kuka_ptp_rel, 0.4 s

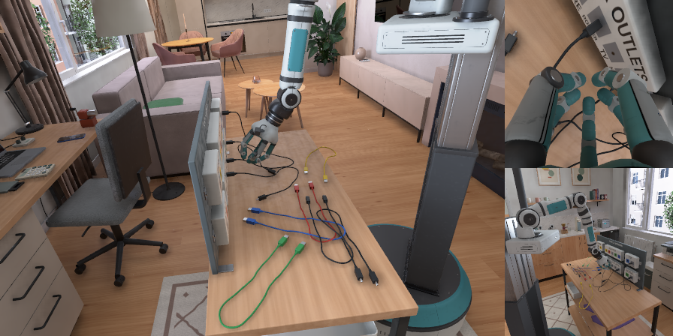R joints -40 69 101 5 -27 86, 533 384 914, 49 35 -80, 61 -79 2, 24, tips 0 -20 147, 19 -6 147, 12 16 147, -12 16 147, -19 -6 147. Torso joints 943. Base. Camera 21 1221 1410, 45 -75 -48, -88 -47 -9

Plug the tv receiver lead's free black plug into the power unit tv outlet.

PTP_REL {A1 1.06, A2 -2.81, A3 0.75, A4 0.22, A5 9.54, A6 -24.58}
GRIP(24.4)
